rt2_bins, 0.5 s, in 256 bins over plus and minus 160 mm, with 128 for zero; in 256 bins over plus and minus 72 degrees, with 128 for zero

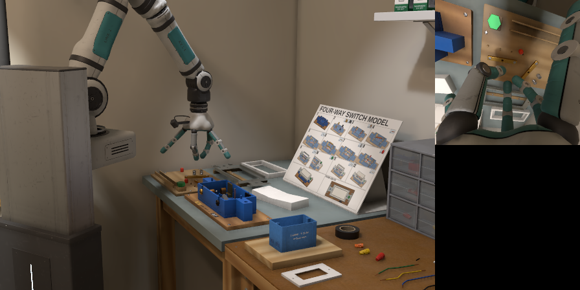R 456 -133 102, -1 2 -100, 96 26 0, 19, tips 0 -18 147, 113 -37 129, 10 14 146, -10 14 146, -113 -37 129. Base. Camera -1103 -1153 521, 84 51 -20, 52 -86 -1

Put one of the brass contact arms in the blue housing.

0 169 176 101 128 129 163 224 128 128 128 128 128 128 128 128 128 128 128 128 128 128 128 128 128 128
